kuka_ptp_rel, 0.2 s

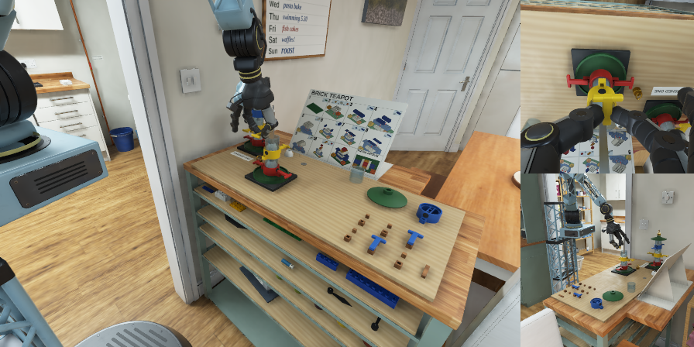R joints 73 32 49 125 -46 21 -63, 588 -276 209, 32 -2 -95, 29 95 8, 5, tips 0 -15 175, 30 94 177, 0 13 177, -30 95 177. Torso joints 635. Camera -103 -609 471, 79 38 -48, 44 -90 1

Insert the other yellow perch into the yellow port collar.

PTP_REL {A1 -0.28, A2 0.08, A3 -0.37, A4 0.06, A5 -0.23, A6 -0.25, A7 0.19}
GRIP(0.0)
